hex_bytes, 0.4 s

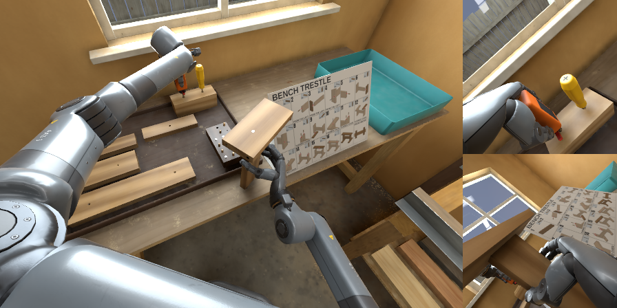R 63 494 366, -78 -2 62, 62 -1 78, 63, tips 17 8 124, 27 87 125, 6 88 125, -16 88 121. L -208 496 737, -1 100 2, 31 2 -95, 35, tips 22 -19 123, 26 -71 125, 6 -70 125, -14 -63 121. Base. Camera 1499, 0 80 60, 100 0 0

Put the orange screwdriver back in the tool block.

8008008008008008007EE800800800800800800800800800800800800800800800800800800CA4800800800800800800800800800800800800800800800
